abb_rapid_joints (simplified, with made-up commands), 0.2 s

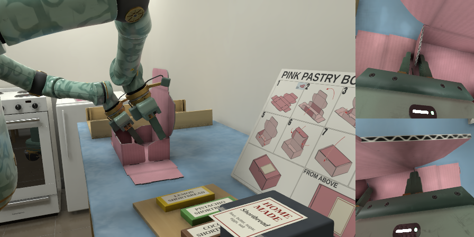R joints 112 7 -126 94 95 -70 123, 536 -40 82, 42 -8 -90, -18 -98 0, 0. L joints 63 41 -77 104 59 -79 77, 551 169 18, 53 -10 -84, -21 -98 -2, 22. Torso joints 337. Base. Camera 122 -868 317, 49 85 -20, 86 -50 -4
T_ROB_R: MoveAbsJ [112.2,6.9,-125.7,94.0,94.9,-69.7,123.3], v10, fine, tool0;
T_ROB_R: g_MoveTo 0.0;
T_ROB_L: MoveAbsJ [63.5,41.4,-76.8,104.0,59.3,-78.5,76.7], v10, fine, tool0;
T_ROB_L: g_MoveTo 21.6;
Set_torso [336.8];
Set_base [0.0,0.0,0.0];

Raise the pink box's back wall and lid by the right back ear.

T_ROB_R: MoveAbsJ [111.2,6.7,-126.0,92.8,94.6,-69.3,122.6], v30, fine, tool0;
T_ROB_L: MoveAbsJ [63.1,41.1,-77.0,103.2,58.5,-77.7,76.4], v20, fine, tool0;
T_ROB_L: g_MoveTo 0.0;
Set_torso [336.0];
Set_base [0.0,-0.1,0.0];
